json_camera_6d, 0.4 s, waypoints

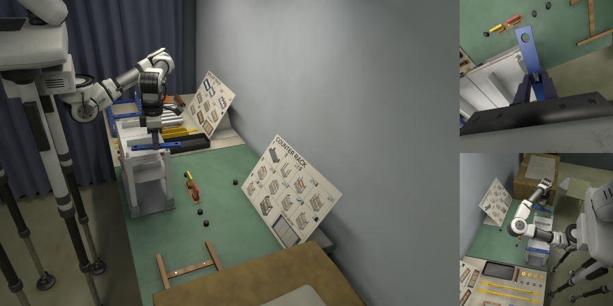R -258 -31 1071, -6 84 55, 24 54 -80, 23. Base. Camera 908, 6 -84 -55
{"arm": {"position": [-0.258, -0.031, 1.071], "rotation": [0.969, -0.081, 0.233, 0.239, 0.544, -0.805], "gripper": 0.023}, "base": [0.000, 0.000, 0.000]}

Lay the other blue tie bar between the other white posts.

{"arm": {"position": [-0.295, -0.034, 1.082], "rotation": [0.916, -0.161, 0.366, 0.394, 0.529, -0.752], "gripper": 0.000}, "base": [0.000, 0.000, 0.000]}
